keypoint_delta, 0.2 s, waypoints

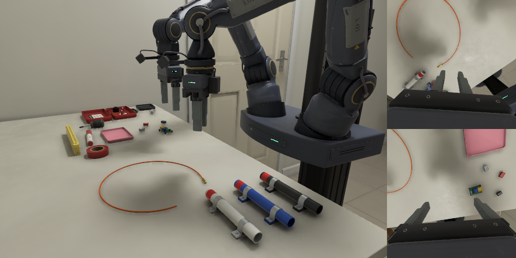R -78 173 812, 0 100 0, -39 0 92, 110. L 15 176 584, 0 100 0, 32 0 95, 30. Camera 305, 0 31 95, 100 1 0

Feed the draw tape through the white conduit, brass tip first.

R500500500 L478530515508500498493500504
